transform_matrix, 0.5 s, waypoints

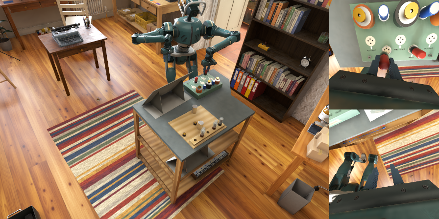R 317 -271 214, -1 0 -100, 33 -94 -1, 34. L 441 79 141, 0 1 -100, 15 -99 -1, 25. Base. Camera 1977 -728 1282, -68 19 -70, 22 97 5
right matrix: 0.945 0.327 -0.010 0.317 0.327 -0.945 0.004 -0.271 -0.008 -0.007 -1.000 0.214; gripper: 0.034
left matrix: 0.988 0.154 -0.002 0.441 0.155 -0.988 0.014 0.079 0.000 -0.015 -1.000 0.141; gripper: 0.025
base: 0.000 0.000 0.000

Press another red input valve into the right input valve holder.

right matrix: 0.945 0.327 -0.010 0.317 0.327 -0.945 0.003 -0.272 -0.009 -0.006 -1.000 0.214
left matrix: 1.000 -0.002 0.002 0.446 -0.002 -1.000 0.010 0.070 0.002 -0.010 -1.000 0.132; gripper: 0.017
